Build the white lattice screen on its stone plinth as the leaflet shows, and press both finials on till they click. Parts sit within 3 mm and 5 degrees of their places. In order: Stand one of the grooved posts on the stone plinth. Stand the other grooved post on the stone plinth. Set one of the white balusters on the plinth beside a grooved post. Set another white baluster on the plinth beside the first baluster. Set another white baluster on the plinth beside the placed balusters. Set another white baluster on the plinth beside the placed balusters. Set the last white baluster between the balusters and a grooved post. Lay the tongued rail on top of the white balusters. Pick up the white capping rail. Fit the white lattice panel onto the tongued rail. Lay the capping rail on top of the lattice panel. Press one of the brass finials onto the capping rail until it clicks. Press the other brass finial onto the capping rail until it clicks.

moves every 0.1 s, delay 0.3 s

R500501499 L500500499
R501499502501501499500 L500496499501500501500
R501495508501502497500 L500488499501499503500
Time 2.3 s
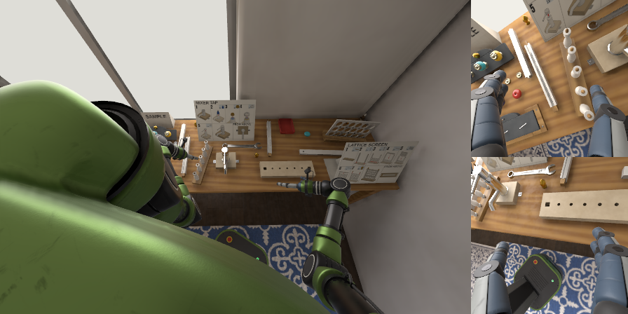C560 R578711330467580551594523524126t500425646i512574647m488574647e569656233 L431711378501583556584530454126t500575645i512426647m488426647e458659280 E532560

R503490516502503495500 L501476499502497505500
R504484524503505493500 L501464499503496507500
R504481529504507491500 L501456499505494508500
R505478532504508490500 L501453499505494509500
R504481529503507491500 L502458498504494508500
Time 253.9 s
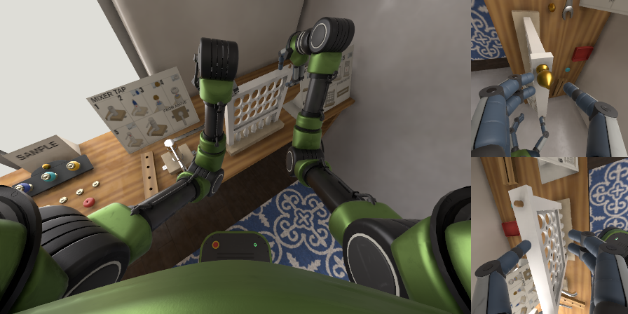C560 R555603395497593536543534416057t500462645i512537647m488536646e561627313 L497594374520587546450469581044t500531646i512468647m488470646e478632302 E500560

R546528474513512498500 L457552495506492500500
R537524479510510498500 L464564509502492502500
R528519484507508498500 L473570519499492503500
R517512490 L481573525498494504500
R508507494502503499500 L486573527498495503500
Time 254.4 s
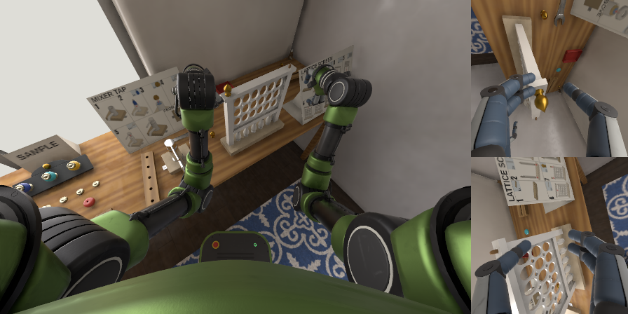C560 R579613385508580560529556422057t500462645i512537647m488536646e568647288 L483603369519580557443461572043t500531646i512470647m488470646e469644292 E500560

L489574528499496503500
L491574528499498502500
R499500499 L492575527499499501500
L492574526
L493570523499500499500
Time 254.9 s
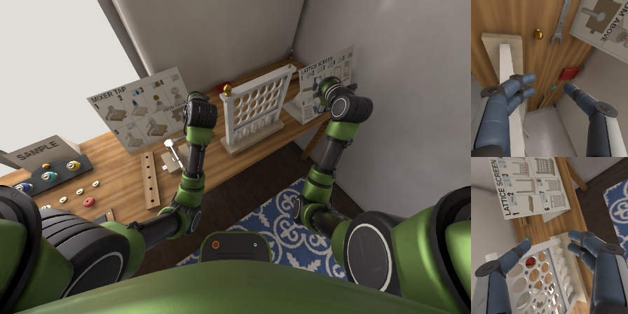C560 R585617382512576563525559423057t500462645i512537647m488536646e568652278 L475637381510582556439461569043t500531646i512470647m488470646e458654274 E500560

L495564520500501499500
L496553513
L498541507501501499500
L499524503
L500512501
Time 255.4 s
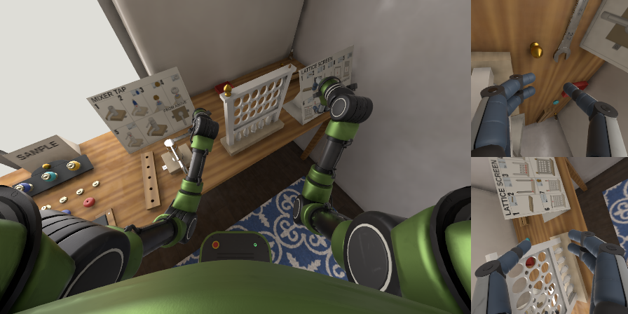C560 R585617382513576563525559423057t500462645i512537647m488536646e568652278 L472664390511583555439462569043t500531646i512470647m488470646e455656269 E500560

L500504500
hold
hold
L499509499
L499518500
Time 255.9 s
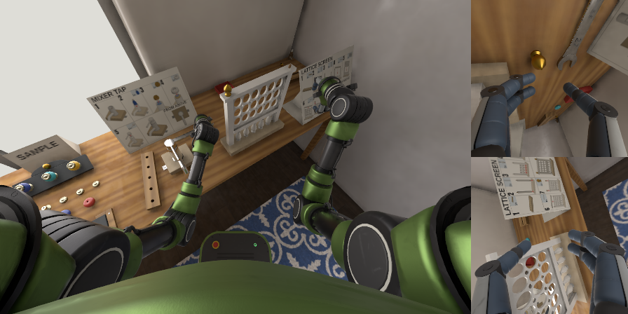C560 R585617382513576563525559423057t500462645i512537647m488536646e568652278 L472672392512582555439462570043t500531646i512470647m488470646e454656268 E500560

L499528500
L500533500
L500533500
L500529500
L500519500
hold
